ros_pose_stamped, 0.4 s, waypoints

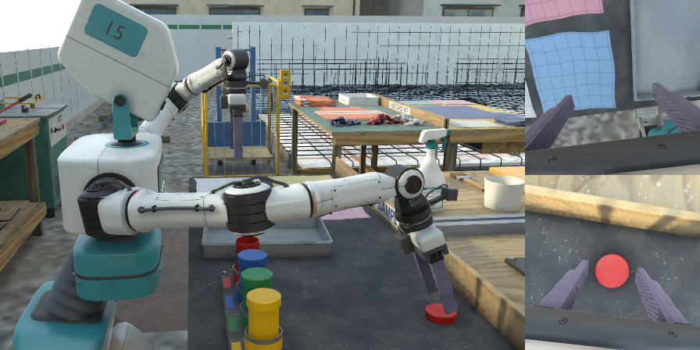R 711 -339 47, 36 0 -93, 1 -100 0, 77. L 348 293 228, 0 0 -100, 0 -100 0, 128. Base. Camera 232 -1326 558, 12 96 -24, 99 -12 0
right_pose: {position: {x: 0.7105, y: -0.3392, z: 0.0468}, orientation: {x: 0.983, y: 0.004, z: 0.184, w: 0.000}}
right_gripper: {position: 0.0768}
left_pose: {position: {x: 0.3478, y: 0.2928, z: 0.2277}, orientation: {x: 1.000, y: 0.001, z: 0.000, w: 0.000}}
left_gripper: {position: 0.1280}
base: {forward: 0.0000, left: 0.0000, turn_left: 0.000}

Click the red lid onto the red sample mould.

right_pose: {position: {x: 0.7150, y: -0.3403, z: 0.0273}, orientation: {x: 0.983, y: -0.001, z: 0.184, w: 0.001}}
left_pose: {position: {x: 0.3477, y: 0.2927, z: 0.2278}, orientation: {x: 1.000, y: 0.001, z: 0.000, w: 0.000}}
